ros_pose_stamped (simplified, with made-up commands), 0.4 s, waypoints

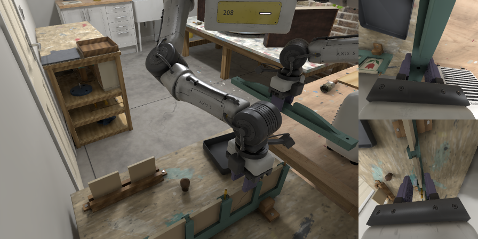R 579 33 995, 0 0 -100, 72 69 0, 29. L 268 143 1033, 0 0 -100, -69 73 0, 32. Base. Camera 970 -24 1443, -79 -21 -58, -24 97 -2
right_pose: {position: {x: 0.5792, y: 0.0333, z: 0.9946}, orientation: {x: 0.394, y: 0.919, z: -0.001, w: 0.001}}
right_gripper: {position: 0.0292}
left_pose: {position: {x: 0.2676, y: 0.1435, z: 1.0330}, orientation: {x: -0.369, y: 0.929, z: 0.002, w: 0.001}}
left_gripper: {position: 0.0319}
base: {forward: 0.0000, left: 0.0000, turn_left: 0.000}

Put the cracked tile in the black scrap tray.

right_pose: {position: {x: 0.5789, y: 0.0333, z: 0.9498}, orientation: {x: 0.394, y: 0.919, z: -0.001, w: 0.002}}
left_pose: {position: {x: 0.2675, y: 0.1437, z: 1.0336}, orientation: {x: -0.369, y: 0.929, z: 0.002, w: 0.001}}
left_gripper: {position: 0.0002}
base: {forward: -0.0001, left: -0.0002, turn_left: 0.000}
